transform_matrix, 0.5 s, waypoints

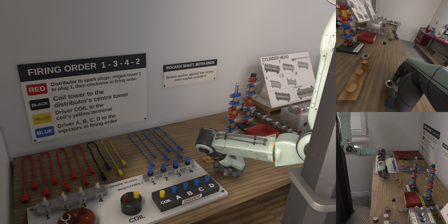R 364 125 808, 34 2 -94, 5 -100 0, 9, tips 22 35 128, 24 75 130, 8 52 86, -13 49 76. Base. Camera -559 438 1501, 91 -6 -41, -6 -100 2
matrix: 0.940 0.048 0.338 0.364 0.043 -0.999 0.020 0.125 0.339 -0.004 -0.941 0.808; gripper: 0.009; thumb: 0.022 0.035 0.128; index: 0.024 0.075 0.130; middle: 0.008 0.052 0.086; ring: -0.013 0.049 0.076
base: 0.000 0.000 0.000

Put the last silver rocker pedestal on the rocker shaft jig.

matrix: 0.934 0.110 0.340 0.408 0.103 -0.994 0.038 0.109 0.342 0.000 -0.940 0.888; gripper: 0.000; thumb: 0.023 0.041 0.126; index: 0.025 0.067 0.128; middle: 0.008 0.052 0.079; ring: -0.013 0.050 0.071
